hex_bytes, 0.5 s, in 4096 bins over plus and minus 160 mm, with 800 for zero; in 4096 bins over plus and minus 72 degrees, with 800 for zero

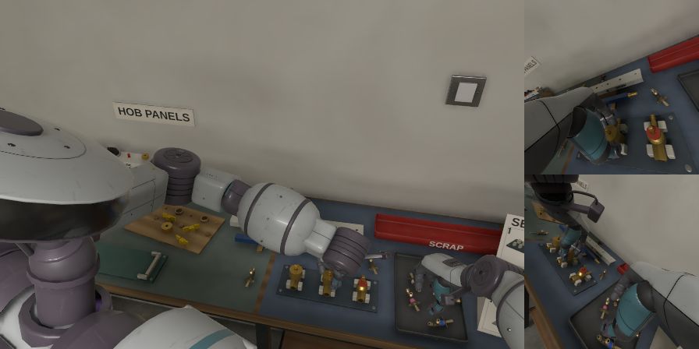R 372 857 655, -8 99 9, -19 -11 98, 28, tips 21 24 153, 22 91 155, 9 54 93. L 155 894 754, 0 100 1, 21 1 -98, 32, tips 22 -32 153, 34 -83 155, 9 -85 155. Base. Camera 954, -2 59 81, 100 3 0

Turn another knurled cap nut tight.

800800800800800800C4E8008008008008008008008008007DC7EF8087F97FCDDEE6C8147477CF7F68747E07F48517DB800800800
